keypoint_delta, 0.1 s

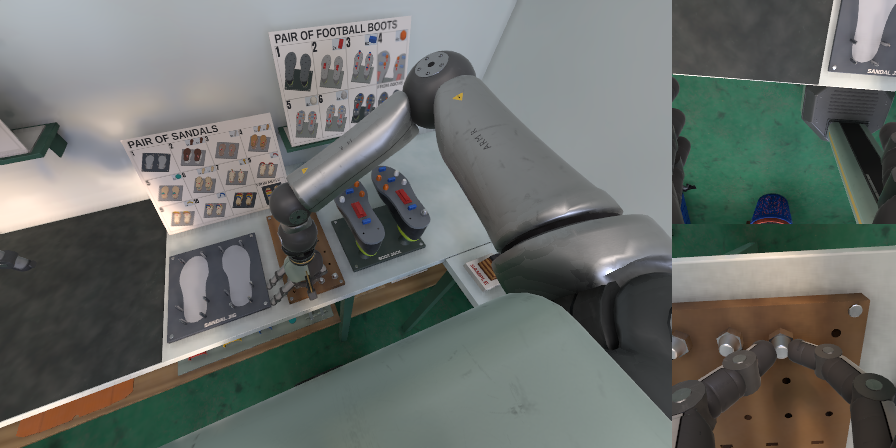R -76 632 276, -1 100 0, -93 -1 -38, 6, tips 0 -14 144, 23 97 134, 0 9 145, -23 97 134. L -538 329 146, 0 100 0, 93 0 36, 126, tips 0 76 145, 23 -74 147, 0 -74 147, -23 -74 147. Base. Head -21 53. Camera 661, 0 80 60, 100 0 0

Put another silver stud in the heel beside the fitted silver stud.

R501468500494499499505499500t500511496i500493505m500484492r500494505 L501500500499500500499499500 B500500500
